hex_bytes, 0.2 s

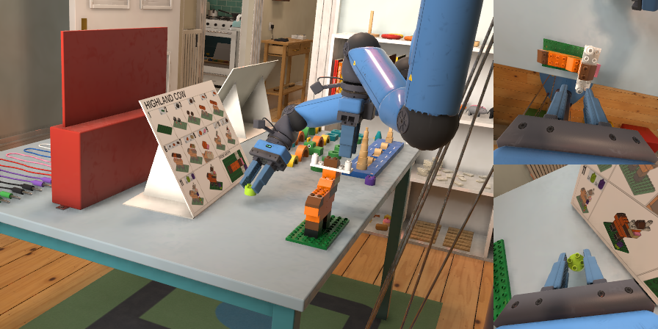R 44 470 1401, -48 71 -51, -73 0 69, 31. L 252 324 1259, -1 100 1, 39 0 92, 33. Base. Camera 520, 2 29 96, 100 -7 0

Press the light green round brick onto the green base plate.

7886176D87CA7FA821FFF87A63F7818117F874BA76800800800
